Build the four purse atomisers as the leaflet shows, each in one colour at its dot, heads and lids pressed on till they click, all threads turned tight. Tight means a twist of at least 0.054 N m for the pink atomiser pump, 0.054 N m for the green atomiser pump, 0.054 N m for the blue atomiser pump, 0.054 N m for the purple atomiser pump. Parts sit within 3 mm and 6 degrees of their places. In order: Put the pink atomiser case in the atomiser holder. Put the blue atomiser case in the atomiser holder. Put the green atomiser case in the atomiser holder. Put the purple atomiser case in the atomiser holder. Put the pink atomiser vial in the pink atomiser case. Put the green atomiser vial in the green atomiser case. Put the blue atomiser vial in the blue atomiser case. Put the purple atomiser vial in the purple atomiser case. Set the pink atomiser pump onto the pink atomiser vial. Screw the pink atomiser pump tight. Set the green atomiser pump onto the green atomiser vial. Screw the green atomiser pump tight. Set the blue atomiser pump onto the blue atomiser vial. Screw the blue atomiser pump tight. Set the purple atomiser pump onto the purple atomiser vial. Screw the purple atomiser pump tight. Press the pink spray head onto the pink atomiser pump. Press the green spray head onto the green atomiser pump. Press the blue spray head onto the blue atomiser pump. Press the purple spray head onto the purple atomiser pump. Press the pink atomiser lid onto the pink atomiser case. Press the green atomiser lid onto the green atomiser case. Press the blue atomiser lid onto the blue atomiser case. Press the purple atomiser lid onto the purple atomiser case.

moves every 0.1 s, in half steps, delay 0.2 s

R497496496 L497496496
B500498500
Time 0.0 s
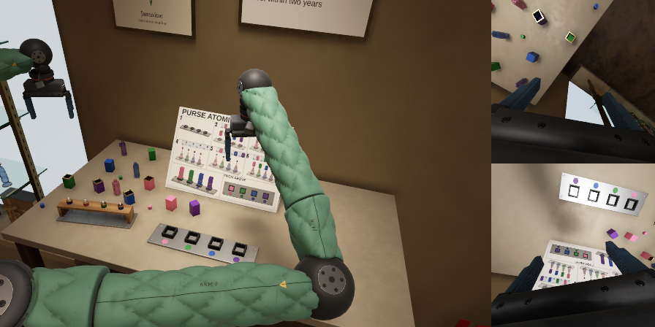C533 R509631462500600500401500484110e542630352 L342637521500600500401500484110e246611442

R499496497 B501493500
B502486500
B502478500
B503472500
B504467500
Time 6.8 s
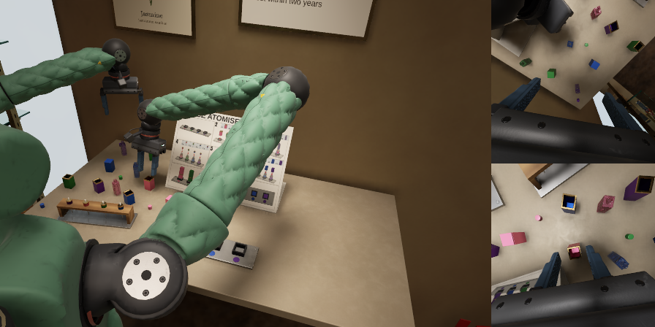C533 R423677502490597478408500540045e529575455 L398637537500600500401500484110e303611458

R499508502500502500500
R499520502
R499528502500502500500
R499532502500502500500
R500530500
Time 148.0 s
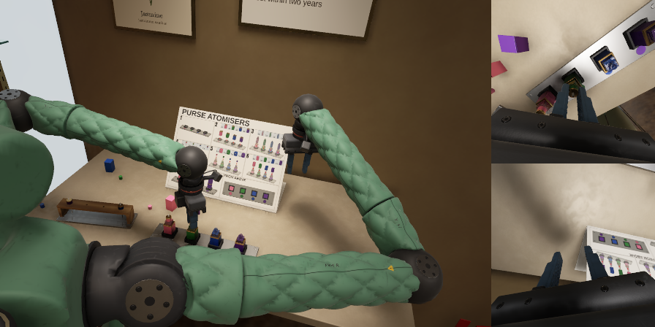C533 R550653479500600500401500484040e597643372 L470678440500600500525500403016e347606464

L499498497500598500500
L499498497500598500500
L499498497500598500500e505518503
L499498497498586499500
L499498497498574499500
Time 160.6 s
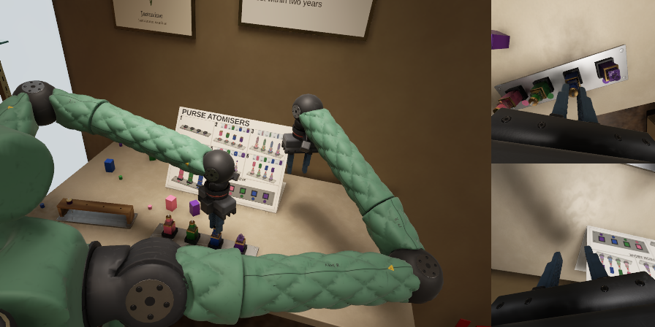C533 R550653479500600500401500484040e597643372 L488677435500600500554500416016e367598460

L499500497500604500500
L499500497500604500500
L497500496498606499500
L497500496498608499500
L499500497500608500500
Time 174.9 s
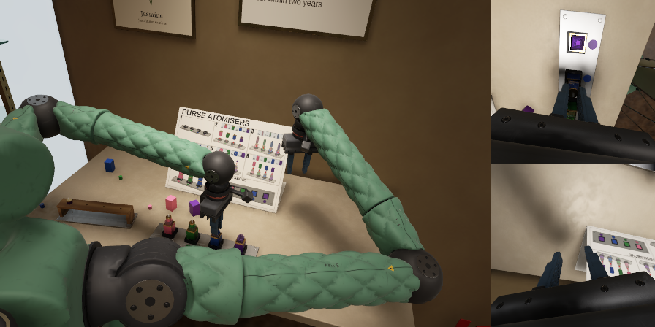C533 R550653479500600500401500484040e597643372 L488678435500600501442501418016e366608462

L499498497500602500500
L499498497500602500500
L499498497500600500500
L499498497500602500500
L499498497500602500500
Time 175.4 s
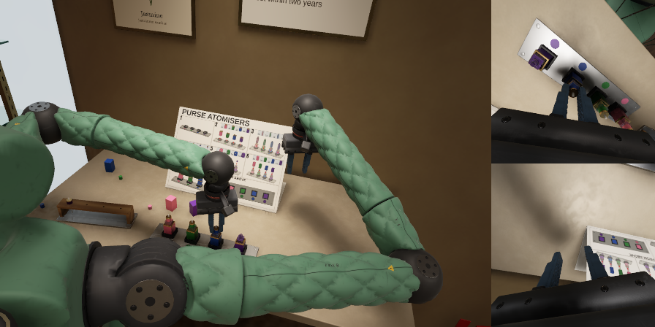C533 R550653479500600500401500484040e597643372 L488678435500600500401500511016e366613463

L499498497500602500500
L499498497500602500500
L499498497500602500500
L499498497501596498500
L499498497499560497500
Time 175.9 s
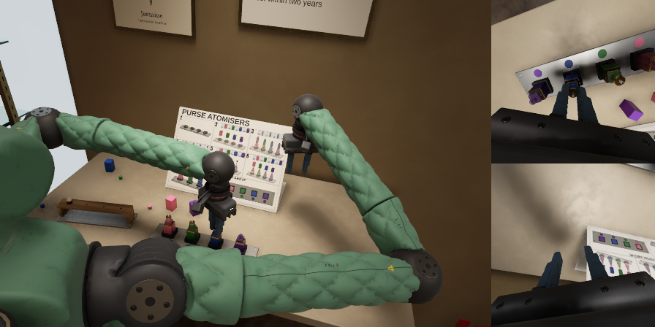C533 R550653479500600500401500484040e597643372 L488678435499600500453500588016e366617463

L499498497500522500500
L499498497500504500500
hold
L497498496500496500510
L497498496500476500509
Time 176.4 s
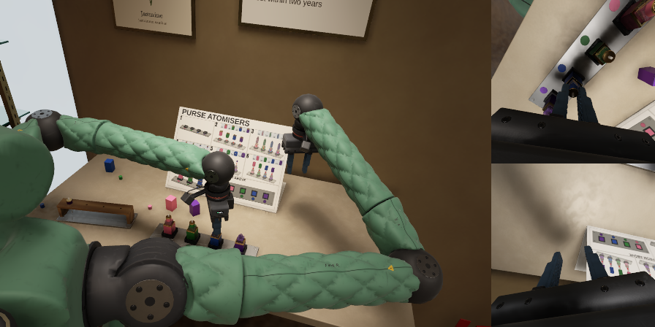C533 R550653479500600500401500484040e597643372 L488678435500600500479500598016e366618464

L499498497500454500500
L498496499501428498500
L499496497501408498500
L497498496500400500500
L499498497500398500500
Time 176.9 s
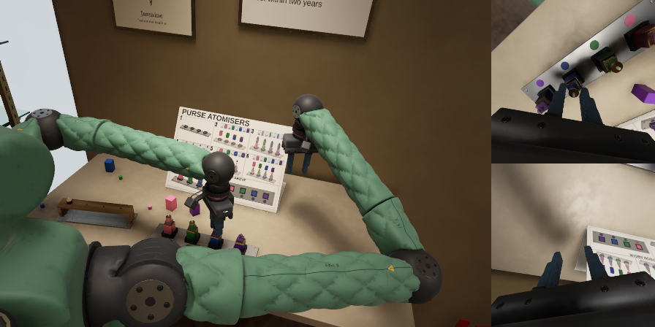C533 R550653479500600500401500484040e597643372 L488678435500600500440500580025e365616463

L498496499500398500500
L498496499500398500500
L498496499500398500500
L497496496501400498500
L497498496501398498500
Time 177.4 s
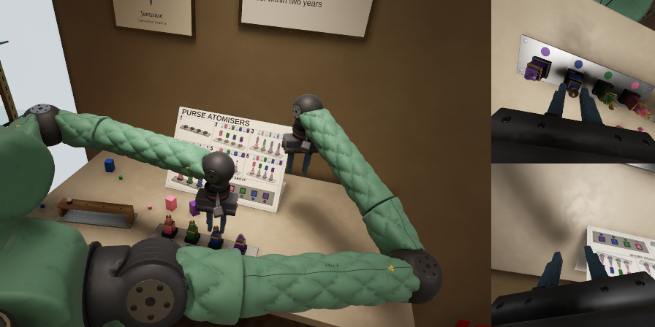C533 R550653479500600500401500484040e597643372 L488678435500600500400500495025e366613463

L499498497500398500500
L499496497500398500500e509480495
L499496497500396500500
L499498497500398500500
L498498499500398500500
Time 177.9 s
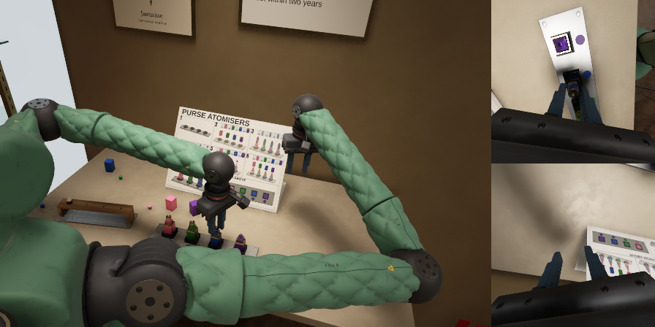C533 R550653479500600500401500484040e597643372 L488678435500600500448500414025e366607462

L496496498501398498500
L497496496500400500500
L499496497500398500500
L499498497500396500500
L499498497500398500500
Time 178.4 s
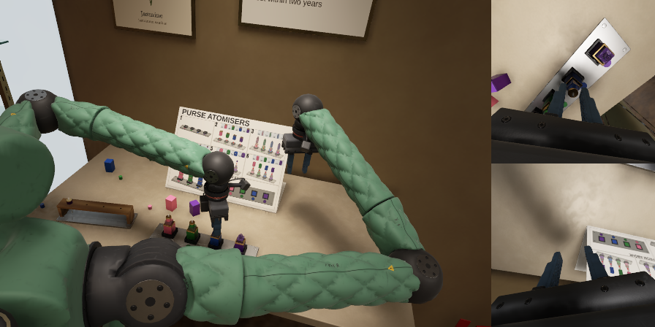C533 R550653479500600500401500484040e597643372 L488678435500600500541500409025e367600461

L499496497500400500500
L498496499502398501500
L496496498502396501500
L497496496500398500500
L498496499500398500500
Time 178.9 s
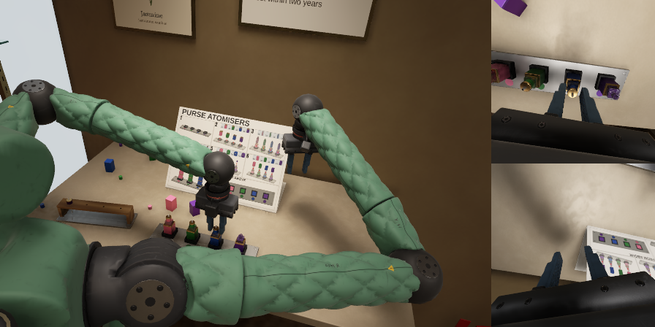C533 R550653479500600500401500484040e597643372 L488678435500600500599500483025e368592458

L498498499500398500500
L499498497500404500500
L499496497500442500500
L498496499500478500500
hold
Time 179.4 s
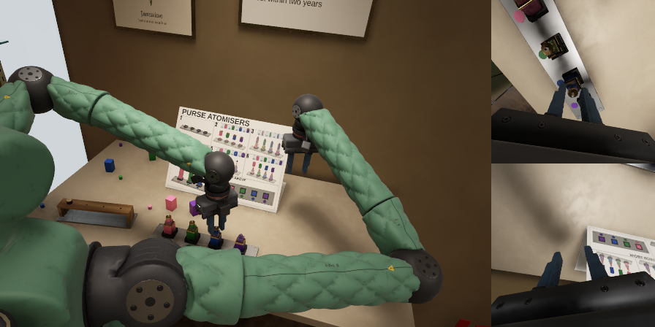C533 R550653479500600500401500484040e597643372 L488678435500600500574501568025e370583455

L497498496
L497498496501506498483
L499496497501524498500
L499496497500546500500
L499498497500572500500
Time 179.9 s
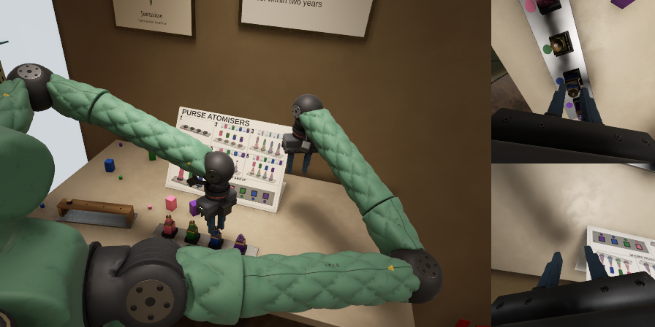C533 R550653479500600500401500484040e597643372 L488678435500600500574500568018e369584455

L499498497500592500500
L499498497500600500500
L497496496500604500500
L497498496501604498500
L499498497501604498500
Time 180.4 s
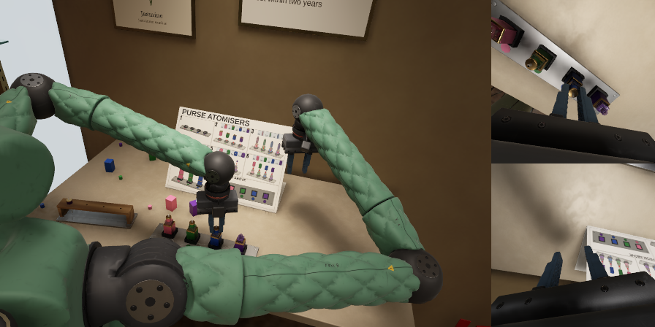C533 R550653479500600500401500484040e597643372 L488678435499600500600501496016e368593459

L499498497500604500500
L499498497500606500500
L499498497500602500500
L499496497500604500500
L499496497498602499500
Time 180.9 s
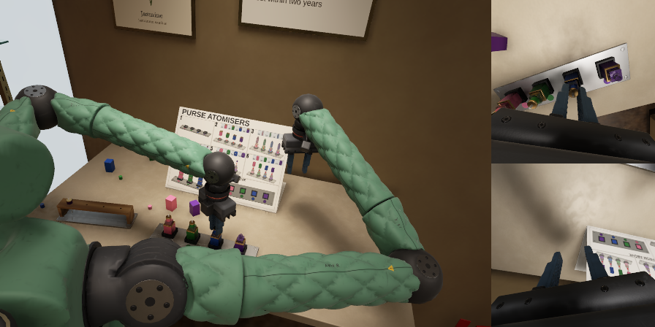C533 R550653479500600500401500484040e597643372 L488678435499600500551501414016e367601461

L499498497498604499500
L499498497501604498500
L499498497501604498500
L499496497500604500500
L499496497500604500500
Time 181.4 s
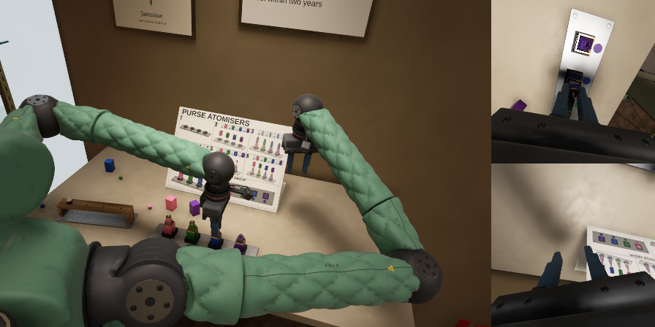C533 R550653479500600500401500484040e597643372 L488678435500600500456500410016e366608462

L499498497500604500500
L499498497500602500500
L499498497500590500500
L499498497498574499500
L497496496498558499500
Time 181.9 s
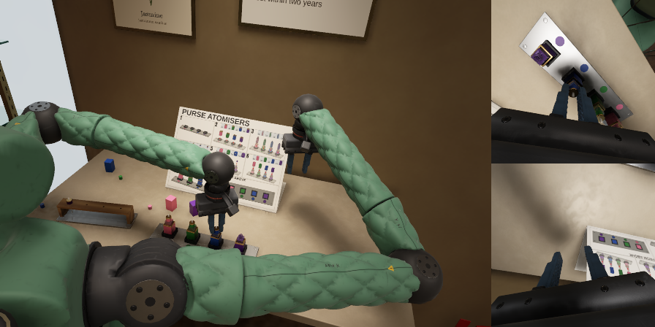C533 R550653479500600500401500484040e597643372 L488678435500600501400500493016e366613463

L497496496500544500500
L499496497500540500500
L499496497500538500500
L499496497500528500500
L499498497500494500500
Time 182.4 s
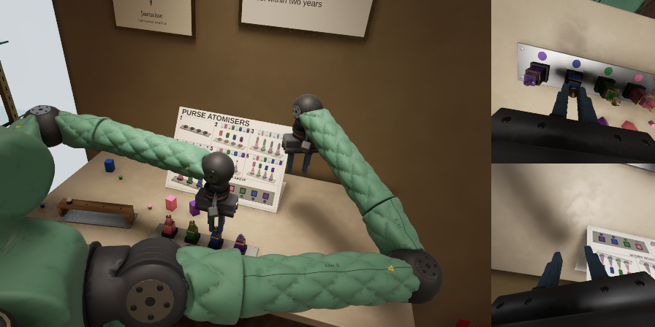C533 R550653479500600500401500484040e597643372 L488678435500600500406500534016e366615463

hold
hold
L496496498
hold
hold
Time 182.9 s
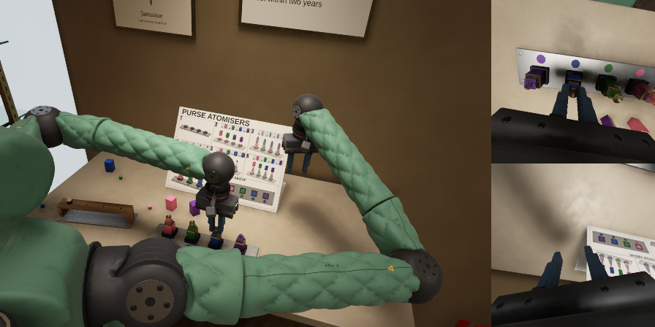C533 R550653479500600500401500484040e597643372 L488678435500600500406500535016e366615463

L499498497500500500520
hold
hold
hold
L499492497
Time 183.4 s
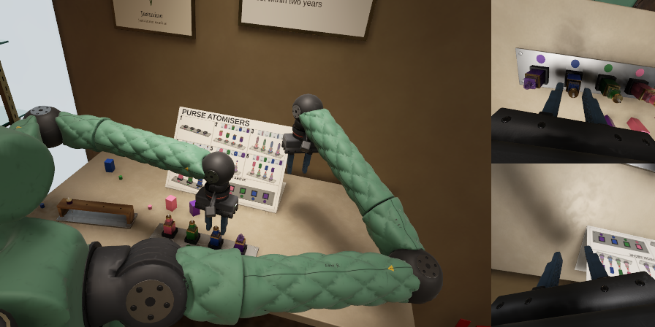C533 R550653479500600500401500484040e597643372 L488678435500600499406500535036e366615463

L499476497
L496456498
L487434500500496500500
L473420505500490500500
L444436510500478500500
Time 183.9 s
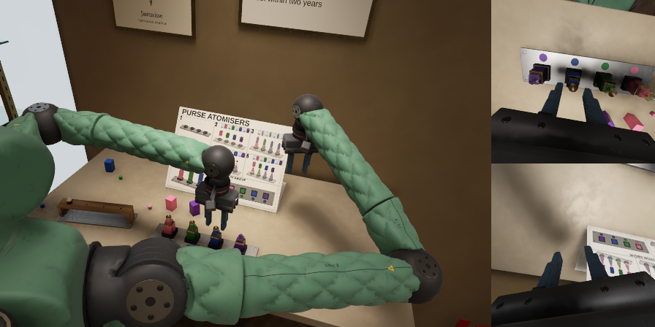C533 R550653479500600500401500484040e597643372 L487669435500600499406500534036e364611463

L418460517501468498500
L407482521500466500500
L404490522500464500500
L408496519500464500500
L408498519499464502500
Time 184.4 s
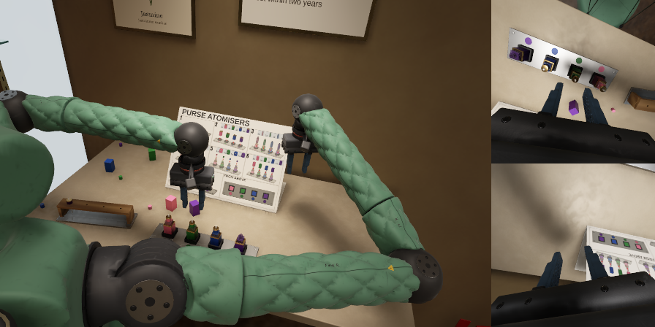C533 R549653479500600500401500484040e597643372 L466660440501600500400501507036e342605464

L405498520499464502500
L407498521500464500500
L407498521500464500500
L406498518499464502500e414494480
L405496520499464502500
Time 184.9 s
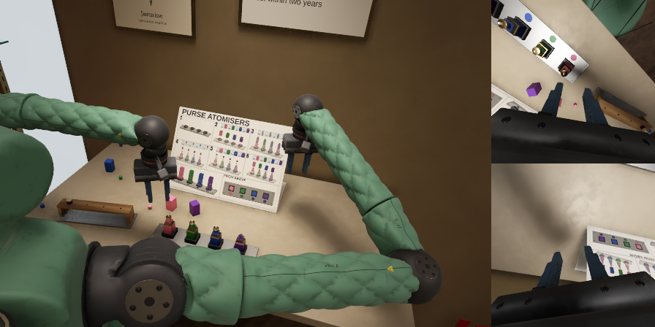C533 R550653479500600500401500484040e597643372 L438660447501600500405500469036e315604460

L408496519502464501500
L405498520502464501500
L405498520500464500500
L404496522500464500500
L407498521499466502500e421500461
